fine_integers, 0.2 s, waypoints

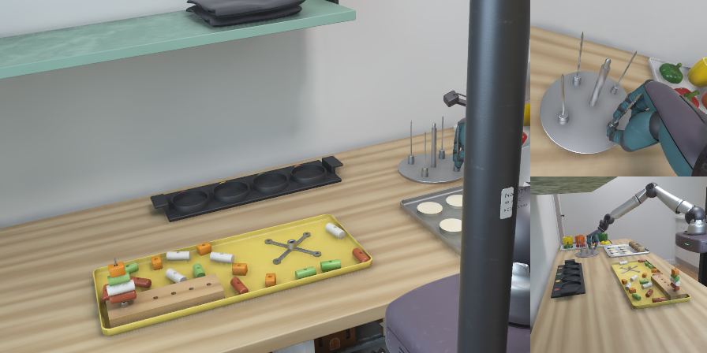R 671 -304 856, 14 23 -96, 92 -38 4, 7, tips 15 32 124, 16 62 126, 6 45 65, -10 41 58, -22 41 53. Base. Camera -553 526 1498, 87 -26 -41, -32 -94 -9
67107,-30415,85588,-24904,-16787,-3686,687,1520,3154,12439,1581,6208,12567,648,4474,6501,-969,4102,5773,-2173,4070,5255,0,0,0

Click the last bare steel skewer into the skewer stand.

67129,-30512,86575,-24742,-16603,-3434,0,1522,3656,12437,1626,5529,12582,650,4343,7466,-968,3998,6616,-2077,3942,5996,-82,46,1
